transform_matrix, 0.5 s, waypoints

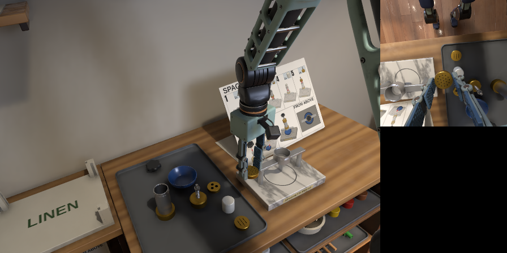R 436 -67 168, 1 0 -100, -15 99 0, 43. Base. Camera 1 288 679, 76 -33 -55, -46 -88 -10
matrix: -0.989 -0.150 0.008 0.436 -0.150 0.989 -0.002 -0.067 -0.008 -0.003 -1.000 0.168; gripper: 0.043
base: 0.000 0.000 0.000

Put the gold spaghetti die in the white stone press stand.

matrix: -1.000 -0.014 0.004 0.469 -0.014 1.000 -0.005 -0.210 -0.004 -0.005 -1.000 0.222; gripper: 0.037
